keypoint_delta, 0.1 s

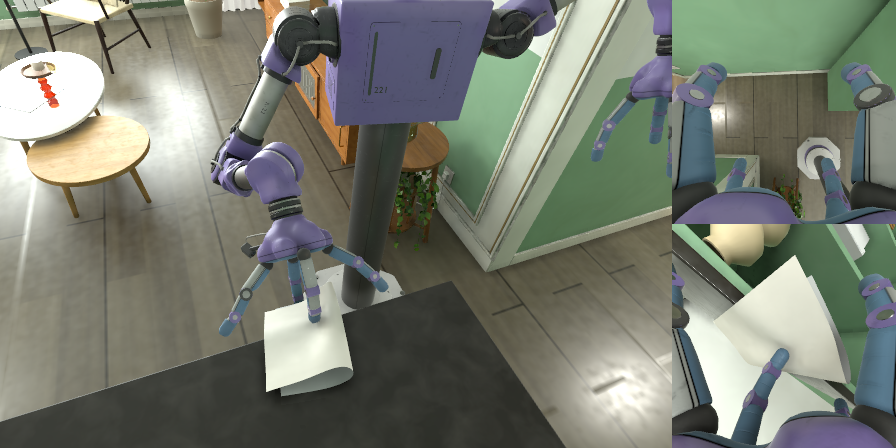R -7 651 389, 29 62 -73, 93 -1 37, 195, tips 0 -150 153, 127 0 170, 0 139 161, -3 0 174. L 663 457 658, 23 89 -40, -47 -26 -84, 195, tips 0 110 179, 110 0 179, 0 -110 179, -110 0 179. Camera 1722, 4 73 69, 100 -5 0

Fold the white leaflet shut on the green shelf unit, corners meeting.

R510487478486528526488531522t500500500i512500491m500500500r500500500 L500500500500500500500500499
